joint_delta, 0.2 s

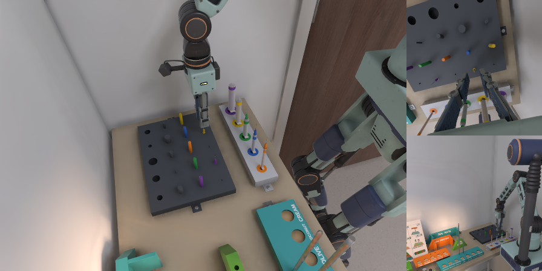R joints 21 43 14 102 -16 37 -8, 525 -88 69, 1 0 -100, 19 -98 0, 28. Torso joints 393. Base. Camera 538 466 608, -1 -67 -75, -99 9 -6

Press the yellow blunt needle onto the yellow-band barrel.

R499502499500499497501500
